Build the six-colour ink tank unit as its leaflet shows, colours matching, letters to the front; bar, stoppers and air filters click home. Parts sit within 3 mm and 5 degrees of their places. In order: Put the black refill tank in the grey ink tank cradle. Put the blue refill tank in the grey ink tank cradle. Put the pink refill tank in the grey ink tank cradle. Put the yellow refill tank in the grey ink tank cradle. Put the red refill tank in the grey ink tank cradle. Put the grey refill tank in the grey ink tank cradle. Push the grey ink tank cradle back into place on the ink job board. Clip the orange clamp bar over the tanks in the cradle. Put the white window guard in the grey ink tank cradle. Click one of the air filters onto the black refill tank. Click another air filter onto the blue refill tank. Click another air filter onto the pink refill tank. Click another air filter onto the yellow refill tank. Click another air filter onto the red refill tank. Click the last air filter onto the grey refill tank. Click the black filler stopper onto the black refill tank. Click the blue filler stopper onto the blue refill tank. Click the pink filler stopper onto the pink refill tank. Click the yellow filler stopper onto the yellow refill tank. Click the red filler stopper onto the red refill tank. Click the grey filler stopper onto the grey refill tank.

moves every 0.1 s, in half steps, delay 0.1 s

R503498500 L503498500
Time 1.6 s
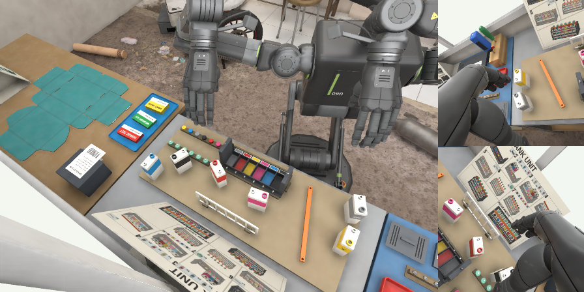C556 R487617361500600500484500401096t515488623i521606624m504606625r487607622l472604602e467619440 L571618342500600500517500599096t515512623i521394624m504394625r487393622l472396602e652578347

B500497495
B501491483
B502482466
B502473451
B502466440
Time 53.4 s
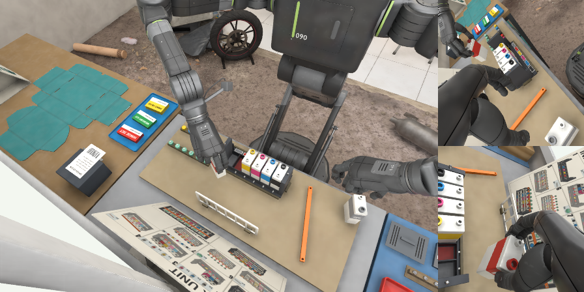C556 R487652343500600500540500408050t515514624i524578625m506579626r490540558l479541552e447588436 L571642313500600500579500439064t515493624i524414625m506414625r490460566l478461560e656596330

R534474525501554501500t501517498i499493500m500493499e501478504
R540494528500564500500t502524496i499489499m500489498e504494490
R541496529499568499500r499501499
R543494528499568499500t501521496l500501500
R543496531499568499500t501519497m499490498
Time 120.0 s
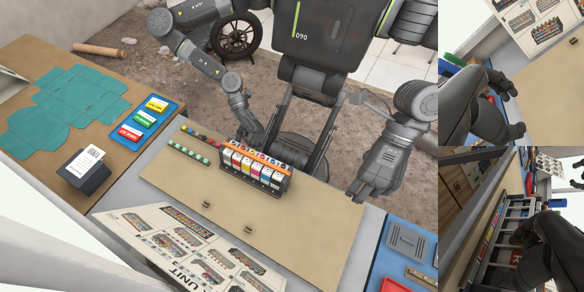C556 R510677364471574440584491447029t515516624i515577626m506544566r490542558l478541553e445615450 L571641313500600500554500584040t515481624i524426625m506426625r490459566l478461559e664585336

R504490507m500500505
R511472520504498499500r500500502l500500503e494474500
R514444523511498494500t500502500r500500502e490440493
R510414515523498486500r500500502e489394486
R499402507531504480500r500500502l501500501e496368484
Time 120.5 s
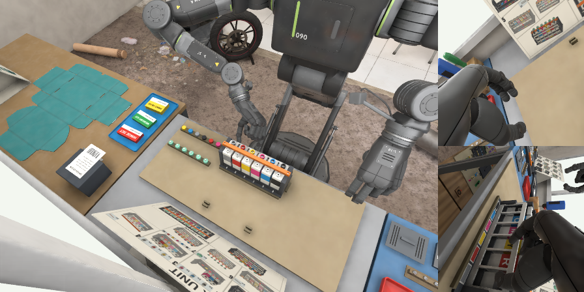C556 R512669367473578444585491447031t515514624i515577626m506543574r490540564l478539559e444609450 L571641313500600500554500584040t515481624i524426625m506426625r490459566l478461559e664585336

R479404499537518477500
R460426489535538476500t500501500
R442458482528556477500
R431488479521564481500e503486503
R423502478520570483500e497502503
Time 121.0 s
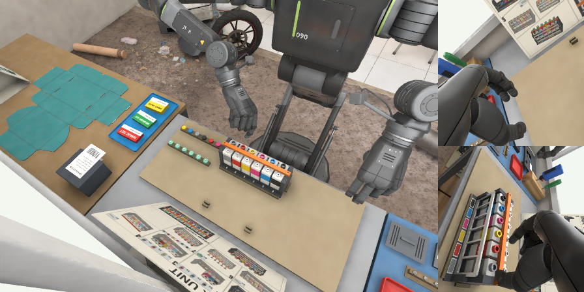C556 R503652366480595475562493422029t515516624i515577626m506543574r490540566l479539559e444583449 L572641313500600500554500584040t515481624i524426625m506426625r490459566l478461559e664585336

R423502478515570481500e499506501
R422502479513570479500
R422502479510570479500
R423506481507570476500
R432526484504562479500
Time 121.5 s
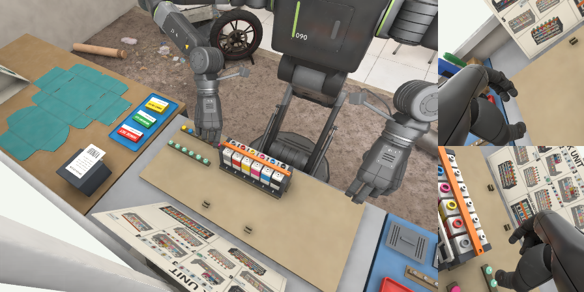C556 R483653361491600498503498400029t515516624i515577626m506543574r490540566l479539559e444585450 L571641313500600500554500584040t515481624i524426625m506426625r490459566l478461559e664585336

R453570490501542487500e497536492
R476602496500522494500e500546480
R492602500
R499580501
R501548501
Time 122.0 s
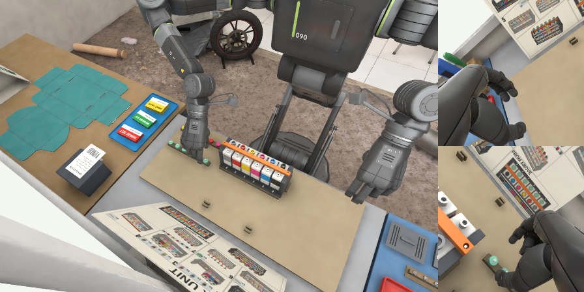C556 R475672359500600501475501403029t515516624i515577626m506543574r490540566l479539559e444595447 L571641313500600500554500584040t515481624i524426625m506426625r490459566l478461559e664585336

R503524503
R501508501
hold
hold
R501504501t500502500i500497500
R501510501t500507500i500492500
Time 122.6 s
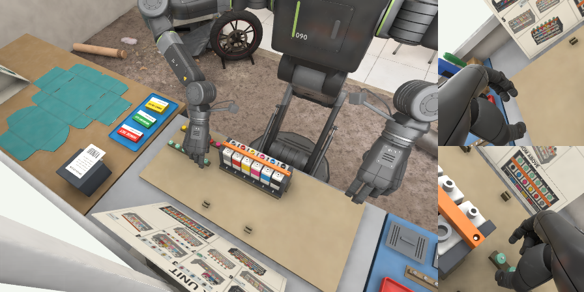C556 R475679359500600500476500403029t515516624i515577626m506543574r490540566l479539559e444599446 L571641313500600500554500584040t515481624i524426625m506426625r490459566l478461559e664585336

R501514501t500512500i500488500
R500514503t500503499i500496499
R500512503t500507498i501492498m500500499r500500498l500500499
R500508503500502500500t500502500i500497500m500500501r501500500l500500501
Rt500502501r500500501l500500501
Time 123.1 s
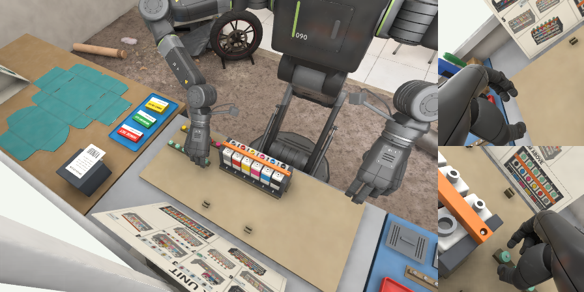C556 R475682359500600500476500403016t515524624i515568625m506543574r490540566l479539559e444602445 L571641313500600500554500584040t515481624i524426625m506426625r490459566l478461559e664585336

Rt500501501r500500501l500500501
Ri500497500
Rt500502500i500499500
R500500500t500503500i500497500
R500502500t500505500i501494500
R501504501t500505500
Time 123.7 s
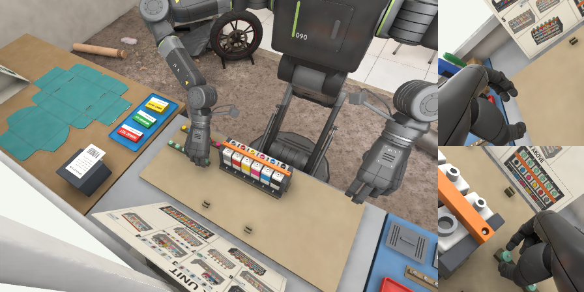C556 R475683359500600500475500403009t515529624i515563626m506543575r490540566l479539560e444602445 L571641313500600500554500584040t515481624i524426625m506426625r490459566l478461559e664585336

Rt500505500i501494500
R500500503t500503499i500497499m500500499l500500499
Rt501507498i501492497m500500497r500500498l500500498
Rr500500497l501500497
Rt501509498i501491498m500500497r500500497
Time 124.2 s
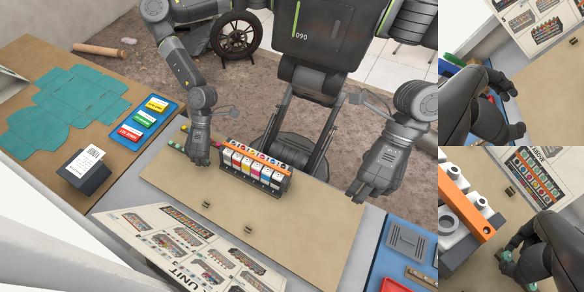C556 R475684359500600500475500403005t515532625i516559626m506543573r490540565l478539559e444602445 L571641313500600500554500584040t515481624i524426625m506426625r490459566l478461559e664585336

Ri501492498m500500497r500500497l501501497
R500492503m500500497r500500497
R500482503
R501462501m500500497r500500497l500500498e497474506
R501442501e496464510
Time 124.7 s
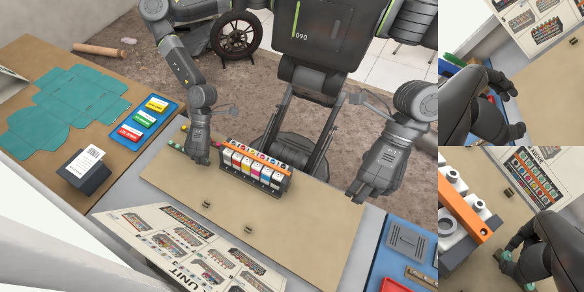C556 R475682359500600500475500403004t515532625i516559626m506544569r490540561l479540555e444602446 L571641313500600500554500584040t515481624i524426625m506426625r490459566l478461559e664585336

R500416500e494450517
R503396500500498500500m500500497r500501499l500501498e497444517
R520394491500488500500e500444508
R542408483501474499500e507450490 Le500498500
R570442468501454499500m500501499r499501499e512466462
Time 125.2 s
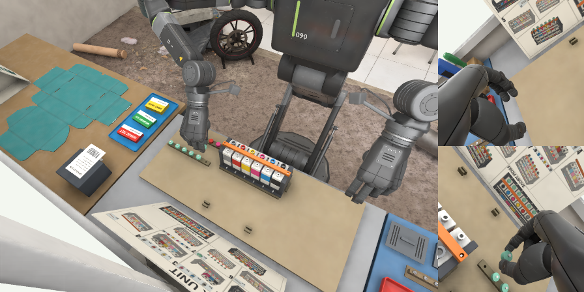C556 R478658358500600500481500402005t515532625i516559626m507544565r490541558l478541552e444590448 L571641313500600500554500584040t515481624i524426625m506426625r490459566l478461559e664585336

R593480460500440500500e518480439
R606496452500432500500
R606498452500432500500
R606498452499432499500
R606498452499432499500
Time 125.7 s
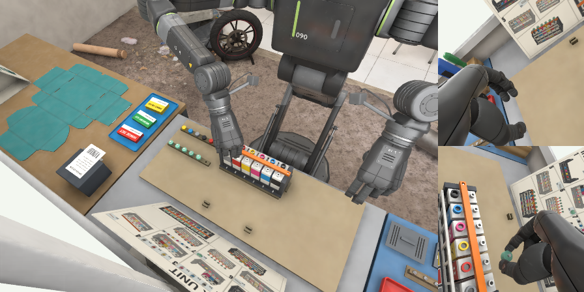C556 R503653346499600501536501407005t515532625i516559626m507545564r490542558l478541552e449584433 L571641313500600500554500584040t515481624i524426625m506426625r490459566l478461559e664584336

R601500454499434499500
R603500455499434499500
R590508463499442499500e553542423
R569516473499454499500e546536442
R537520486499474499500
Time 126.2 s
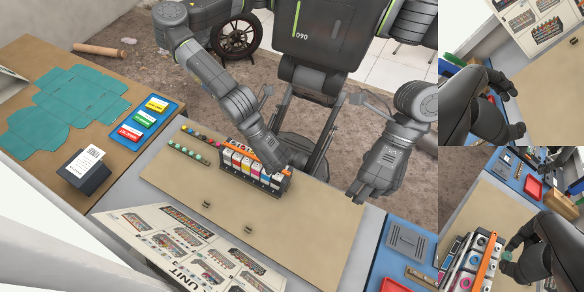C556 R528655334500600501580500440005t515532625i516559626m507545564r490542558l478541552e461592410 L571641313500600500554500584040t515481624i524426625m506426625r490459566l478461559e664584336

R510518499
R499510504
R496504504499500501500
hold
hold
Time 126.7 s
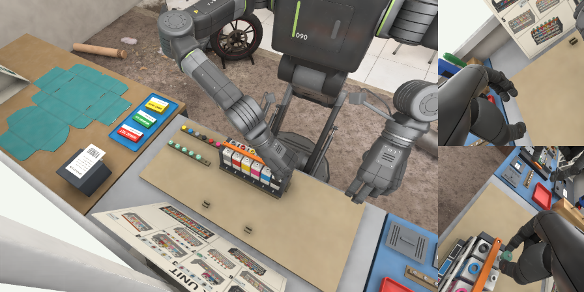C556 R531658333500600500585500447005t515532625i516559626m507545564r490542558l478541552e465596406 L571641313500600500554500584040t515481624i524426625m506426625r490459566l478461559e664585336

R501498501
hold
R500502503
R500506503
R500508503
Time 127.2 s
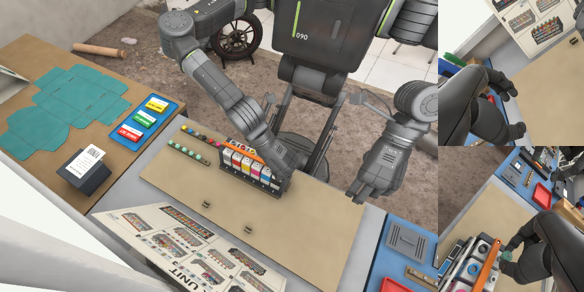C556 R531659333500600500585500447005t515532625i516559626m507545564r490542558l478541552e465596406 L571641313500600500554500584040t515481624i524426625m506426625r490459566l478461559e664585336

R500508503
hold
R499502501
R499498501
hold
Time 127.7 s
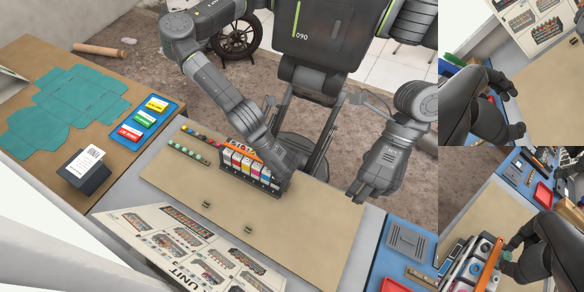C556 R531661333500600500585500447005t515532625i516559626m507545564r490542558l478541552e465597406 L571641313500600500554500584040t515481624i524426625m506426625r490459566l478461559e664585336

hold
hold
hold
R499496504
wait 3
R500504503t501513496i502487495m500500501r500501500
R499510504t502519493i504481492
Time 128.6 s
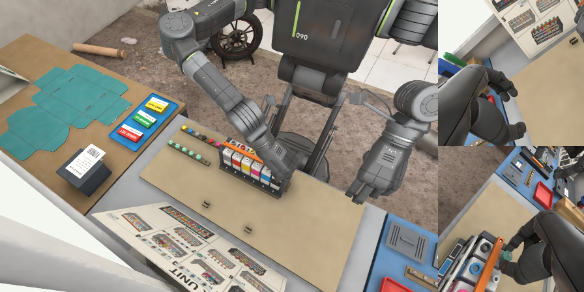C556 R531660333500600500585500447005t515532625i516559626m507545564r490542558l478541552e465597406 L571641313500600500554500584040t515481624i524426625m506426625r490459566l478461559e664585336

R499516504t502520493i504481492m500500499r500501499
R497518506l500501499
R499518507r500501498
Rt504519494m500500499
R500512506
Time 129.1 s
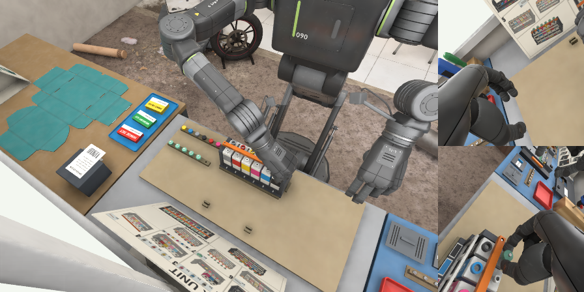C556 R531662333500600499584499446003t513533624i520557625m507545563r490543556l478542551e465598406 L571641313500600500554500584040t515481624i524426625m506426625r490459566l478461559e664585336

R500506506
Rt506519494
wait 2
R500504506t503510497i499490496
R500500506t499500500i500499500
R500498506t500499500i500501500
R499492504t500499500i501501500
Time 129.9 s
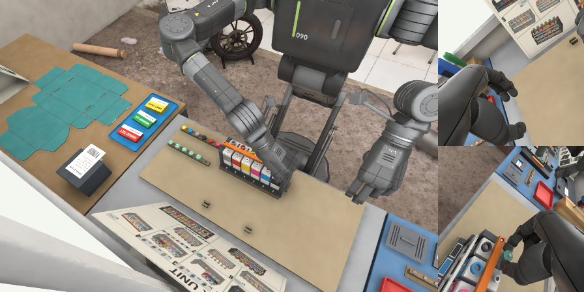C556 R531662333500600500585500447005t513532624i519558626m507545563r490543556l478542551e465598406 L571641313500600500554500584040t515481624i524426625m506426625r490459566l478461559e664585336

R499472504t501498500i501502500
R492454509500504500500t501498500i501502500e492470509
R462456522499522499500t501497500i500504500m500500501r500500501e469454537
R427470537500542500500t501499500i498504500m500499505r500500503l500500503
R403484547500554500500i497503500m500500506r500498506l501498505
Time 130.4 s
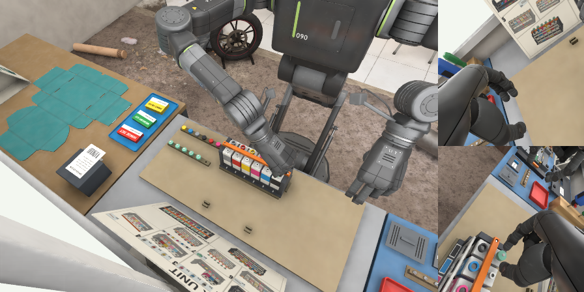C556 R528655335500600500581500441010t514529624i520562626m507545563r490543556l478542551e462592409 L572641313500600500554500584040t515481624i524426625m506426625r490459566l478461559e664584336

R394496553500560500500i497501500m500500506r500496505l501498506
R392500553500562500500i497501500m500500506r500498505l500499503
R394500553501562499500r500499503l500500502e461476591
R396500552501560499500l500500502e470486585
R396498552500560500500m499500502r500500502e472496588
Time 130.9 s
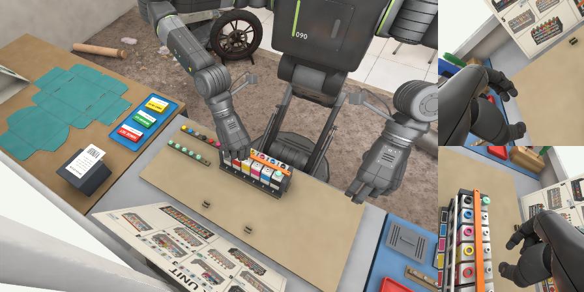C556 R504653346500600499545500411011t514528624i516565626m507544572r490540563l478540557e449583433 L571641313500600500554500584040t515481624i524426625m506426625r490459566l478461559e664584336

R396498552500562500500e478508582
R394502550501562501500t501500500l500499501e482508578
R407526546501554501500r500500501
R425554536501544501500
R456584522500526500500l501500500
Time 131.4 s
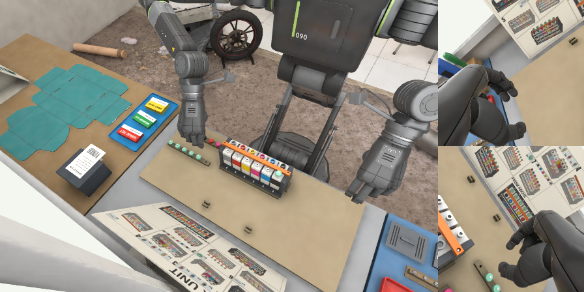C556 R474655361500600499486499401011t515528624i516565626m506544574r490540566l478539559e443585454 L571641313500600500554500584040t515481624i524426625m506426625r490459566l478461559e664585336

R483602509
R499600501e501546476
R503580500
R503552500
R501530501
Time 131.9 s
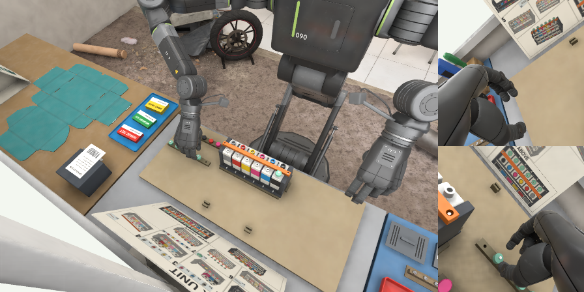C556 R468677363500600500475500403011t515528624i516565626m506544574r490540566l479539559e443597452 L571641313500600500554500584040t515481624i524426625m506426625r490459566l478461559e664585336

R501510501
hold
hold
hold
R500502500t500505500i500494500
R500504500
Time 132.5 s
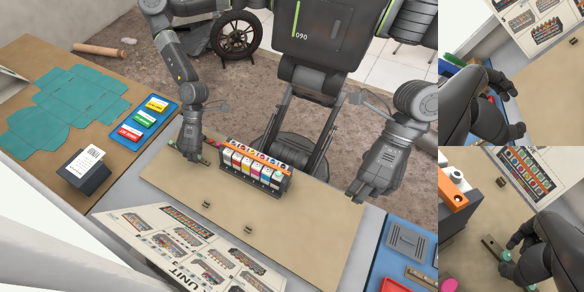C556 R468683363500600499475499403011t515528624i516565626m506544574r490540566l479539559e443600452 L571641313500600500554500584040t515481624i524426625m506426625r490459566l478461559e664585336

Rt500505500i500493500
Rt500501500
Rt500505499i501494498m500500499r500500499
Rt501508498i502492497m500500497r500500497l500500497
Rt501508497i501493497
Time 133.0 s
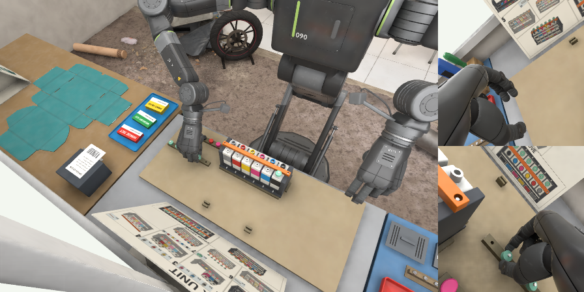C556 R468683363500600499475499403006t515531625i515559626m506544574r490540566l479539559e443600451 L571641313500600500554500584040t515481624i524426625m506426625r490459566l478461559e664585336

Rt501510497i501492498m500500497r500500497
R501492501i501491498m500500497r500500497l501500498
R501480501m500500497l501501498
R500462503m500500497r500500497l500501498
R500444503m500500497l500500498
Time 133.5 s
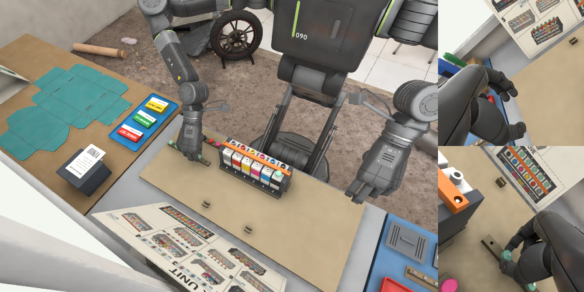C556 R468683363500600499475499403004t515533624i516559626m506544570r490540562l479540556e443599452 L571641313500600500554500584040t515481624i524426625m506426625r490459566l478461559e664585336

R500416500e497450517
R504396499501498499500m500500497r500501498l500501498
R520392491503488500500
R541408484501474501500
R569446470500454500500r500502499
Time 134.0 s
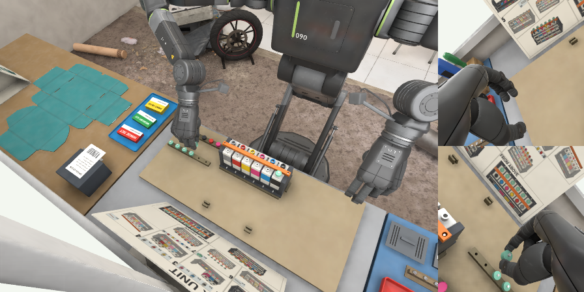C556 R470660363500600500478500402005t515532624i516559626m506545565r490541558l478541553e443588455 L571641313500600500554500584040t515481624i524426625m506426625r490459566l478461559e664585336

R592478458500440500500e514474438
R603496452500434500500
R606498452500432500500
R606500452499432499500
R603498455499432499500
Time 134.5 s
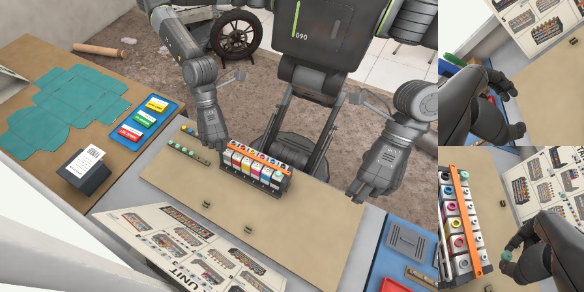C556 R493653352500600500530500405005t515532624i516559626m506545565r490542557l478541552e447582439 L571641313500600500554500584040t515481624i524426625m506426625r490459566l478461559e664585336

R603498455500432500500
R600500455500434500500
R587508463499442499500e543540422
R569516473499454499500e540538436
R537520486499474499500e525530463
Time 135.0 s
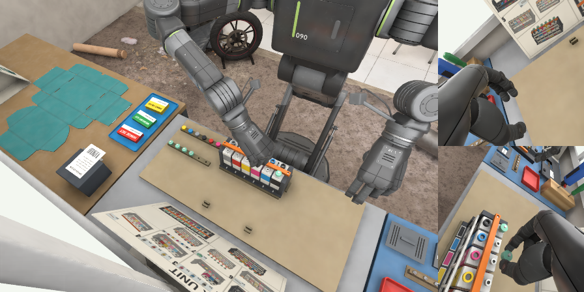C556 R519654340500600501578500437005t515532624i516559626m506545565r490542557l478541552e457590416 L571641313500600500554500584040t515481624i524426625m506426625r490459566l478461559e664585336

R511520497
R497510503
hold
hold
hold
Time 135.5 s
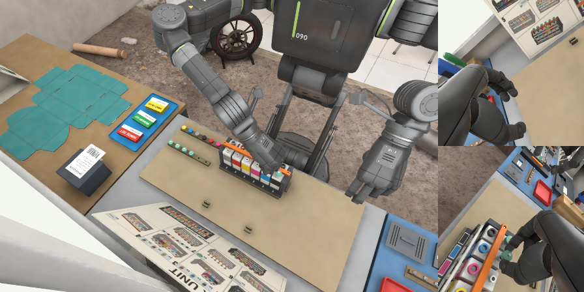C556 R524658338500600500585500447005t515532624i516559626m506545565r490542557l478541552e460594412 L571641313500600500554500584040t515481624i524426625m506426625r490459566l478461559e664585336

hold
R500500503
R500504503
R500506503
R500508503
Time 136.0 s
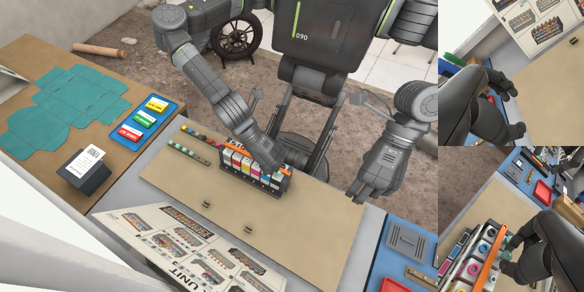C556 R524659338500600500585500447005t515532624i516559626m506545565r490542557l478541552e460595412 L571641313500600500554500584040t515481624i524426625m506426625r490459566l478461559e664585336

R500508503
R500506503
hold
hold
hold
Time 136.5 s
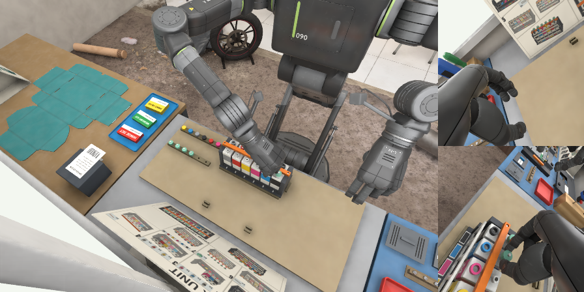C556 R524661338500600500585500447005t515532624i516559626m506545565r490542557l478541552e460596411 L571641313500600500554500584040t515481624i524426625m506426625r490459566l478461559e664585336

R500502503t502513496i502486495
R500508503t503520494i503480492
R499514504m500500499r499500499l500500499
R497520506t503520493m500500498r499501499
R497520506
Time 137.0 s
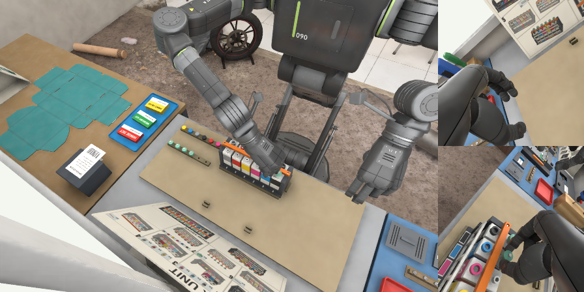C556 R524662337501600500584499446004t515533624i516558626m506545564r490542557l478541552e460596411 L571641313500600500554500584040t515481624i524426625m506426625r490459566l478461559e664585336

hold
R499512504
R499508504
R499508504
R499508504
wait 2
R499506504t502510498i502490497
R499502504t500499500i500499500
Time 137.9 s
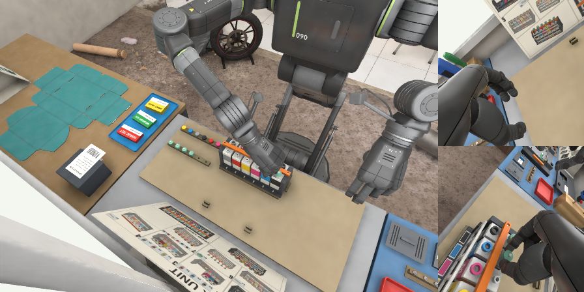C556 R524662337501600500584499446004t515533624i516558626m506545563r490543556l478541551e460597411 L571641313500600500554500584040t515481624i524426625m506426625r490459566l478461559e664585336

R499498504i500501500
R499492504t500499500i500502500
R496474504t500499500i499502500e500482500
R490456507500504500500t500498500i499502500e494468509
R462456522500522500500t500497499i499503499
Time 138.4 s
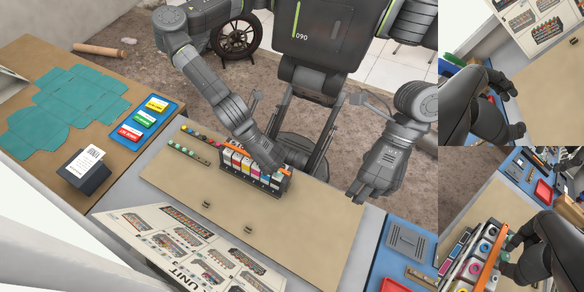C556 R524658338500600500584500446008t515530625i515561626m506545563r490543556l478541551e460595412 L571641313500600500554500584040t515481624i524426625m506426625r490459566l478461559e664585336

R430470537500542500500t500499500i499504500m500501503r500498503l500499502
R404484549500554500500i500503500m500499504r500499503l501498505
R396492552500560500500i500502500m500499508r500498507l500499504e458456591
R394498553500562500500m500500505e465460592
R396498552500562500500m500501504r500500503l500500502
